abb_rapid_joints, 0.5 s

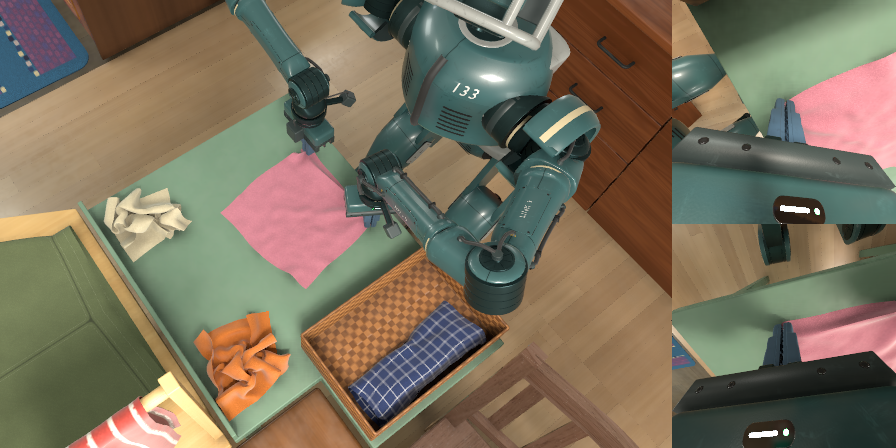R joints 99 46 -108 136 -93 78 -91, 299 -147 20, 0 0 -100, 0 100 0, 2. L joints 107 25 -114 128 93 -68 158, 301 65 20, -1 0 -100, 86 -52 -1, 2. Torso joints 248. Base. Camera 734 437 1212, -28 -31 -91, -79 61 4
T_ROB_R: MoveAbsJ [99.0,46.5,-107.6,136.2,-93.5,77.7,-90.6], vmax, fine, tool0;
T_ROB_R: g_MoveTo 1.5;
T_ROB_L: MoveAbsJ [107.1,24.8,-113.6,128.1,93.2,-67.9,158.2], vmax, fine, tool0;
T_ROB_L: g_MoveTo 1.8;
Set_torso [247.9];
Set_base [0.0,0.0,0.0];

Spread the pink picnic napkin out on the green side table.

T_ROB_R: MoveAbsJ [98.4,46.4,-108.1,136.1,-94.4,77.4,-90.4], vmax, fine, tool0;
T_ROB_R: g_MoveTo 0.0;
T_ROB_L: MoveAbsJ [106.5,24.6,-114.0,127.9,92.4,-67.7,158.3], vmax, fine, tool0;
T_ROB_L: g_MoveTo 0.0;
